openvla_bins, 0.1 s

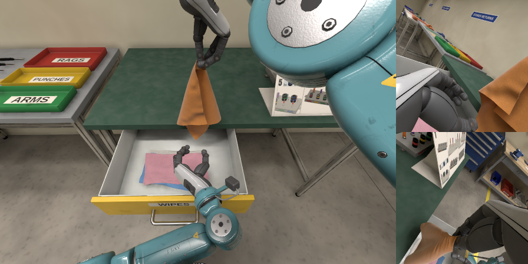R 9 -169 406, -24 61 76, 96 29 8, 0, tips 14 45 124, 22 52 126, 4 45 122. L -9 59 507, 20 -57 79, 98 15 -13, 36, tips 15 -21 124, 21 -72 125, 4 -72 125. Base. Head 0 49. Camera 1310, 0 -66 -75

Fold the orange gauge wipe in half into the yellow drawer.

128 128 128 128 128 128 0 128 128 128 128 128 128 128 128 128 128 128 128 128 128 128 95 128 128 128 128 128 128 128 128 128 128 128 128 128 128
